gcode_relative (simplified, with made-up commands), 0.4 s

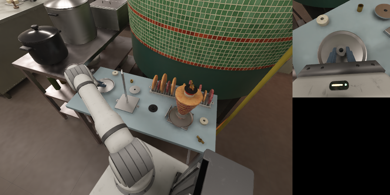R 638 -433 805, -26 -66 -71, -93 37 0, 30. Base. Head -61 50. Camera -38 82 1587, 31 -56 -77, -88 -48 0

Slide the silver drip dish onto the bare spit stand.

G91 G1 X-19.9 Y10.8 Z89.6 A0.1 B-0.1 C-0.9 S23.4
M100 (base) 0.0 -0.1 0.0
